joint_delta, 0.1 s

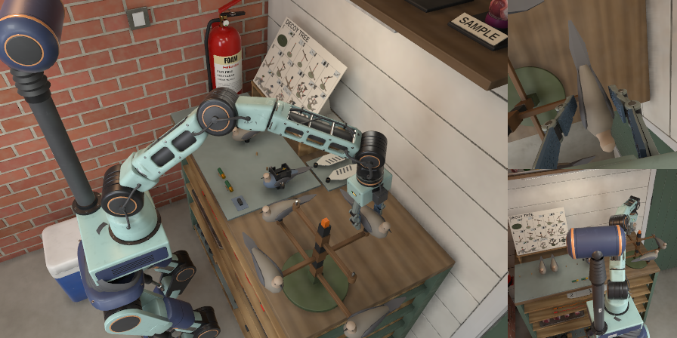R joints 16 43 -25 64 25 67 -136, 618 -301 194, 20 0 -98, 98 7 20, 63. Torso joints 328. Base. Camera 35 -785 1092, 30 63 -72, 90 -43 0

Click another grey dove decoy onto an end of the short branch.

R500487499498495513503500
